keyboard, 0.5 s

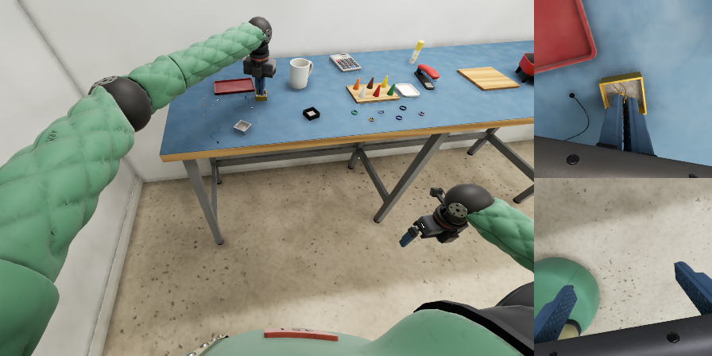R 469 671 303, 0 100 0, 99 0 14, 110. L -28 500 850, 0 100 0, 96 0 -29, 4. Camera 1393, 0 78 63, 100 0 0

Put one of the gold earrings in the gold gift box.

L> z12
